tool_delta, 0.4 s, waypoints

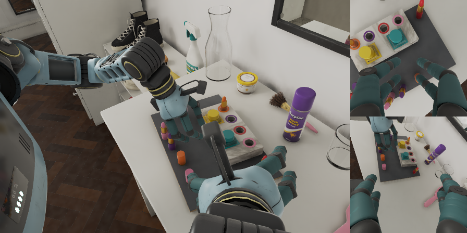R 60 321 199, 17 66 73, 95 -32 6, 112, tips 19 -66 131, 19 66 131, -19 66 131, -19 -66 131. L -1 461 432, 40 91 -7, -18 1 -98, 28, tips 19 22 131, 19 -22 131, -19 -23 131, -19 23 131. Camera 572, -7 69 72, 99 10 0

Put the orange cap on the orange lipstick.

R500500500500500500500 L471532527497499506499t500500500i500500500m500500500r500500500
